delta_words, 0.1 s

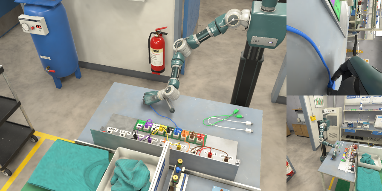R -37 1191 1229, -27 67 69, -93 -1 -36, 6, tips 15 32 124, 16 62 125, 7 44 66, -10 41 59, -21 40 54. Base. Camera 2003, -4 68 73, 100 5 0

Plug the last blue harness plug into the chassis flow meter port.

R right 2 up 17 near 3 close 6t502513496i502488496m500501499r499501499l500500500 B500500500
